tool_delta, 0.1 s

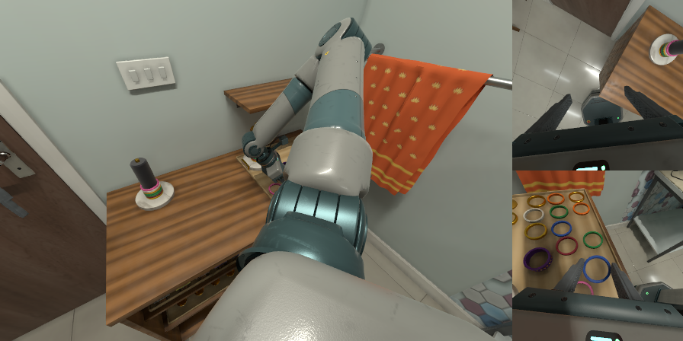R 155 536 527, 64 77 6, 10 0 -100, 65. L -492 299 156, 0 100 0, 40 0 92, 128. Base. Head -66 41. Camera 605, 0 66 75, 100 0 0

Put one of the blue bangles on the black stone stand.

R473487457515500482495 L500501500 B500500500
